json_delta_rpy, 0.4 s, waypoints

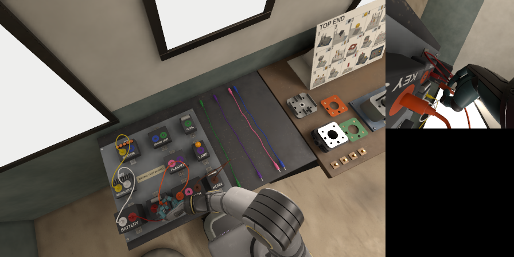R 375 279 98, 78 50 -39, -50 86 10, 2, tips 16 27 91, 16 47 92, 6 37 54. Base. Camera 282 130 901, 35 -11 -93, -45 -89 -6

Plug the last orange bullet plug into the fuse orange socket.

{"arm": {"position": {"x": -2.5, "y": 3.1, "z": -25.2}, "rotation": {"roll": -4.1, "pitch": -5.6, "yaw": 0.3}, "grip": 0.00, "thumb": {"thumb_x": 0.1, "thumb_y": 4.2, "thumb_z": -1.9}, "index": {"index_x": 0.6, "index_y": -3.9, "index_z": -2.0}, "middle": {"middle_x": 0.0, "middle_y": 0.7, "middle_z": 0.0}}, "base": {"forward": 0.0, "left": -0.1, "turn_left": 0.0}}
